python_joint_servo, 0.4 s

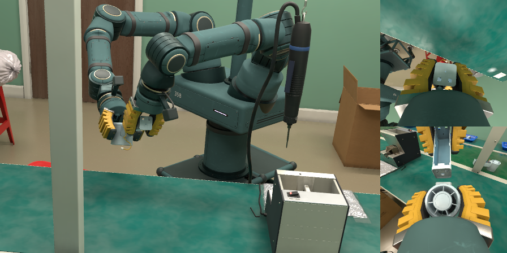R joints 7 78 46 75 15 13 73, 664 225 125, 26 90 -34, 96 -20 22, 51. L joints 35 55 49 57 140 -79 74, 684 315 176, 6 -33 -94, 93 -32 17, 27. Torso joints 7. Camera 1327 1143 615, -64 -67 -38, -74 67 7
right.servo_j([0.114, 1.359, 0.805, 1.312, 0.263, 0.225, 1.269])
right.gripper.move(0.051)
left.servo_j([0.608, 0.968, 0.862, 0.989, 2.435, -1.372, 1.298])
left.gripper.move(0.027)
torso.move(0.007)

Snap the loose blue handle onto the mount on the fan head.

right.servo_j([0.114, 1.360, 0.805, 1.311, 0.263, 0.226, 1.269])
right.gripper.move(0.042)
left.servo_j([0.623, 0.962, 0.851, 1.066, 2.419, -1.294, 1.345])
left.gripper.move(0.005)
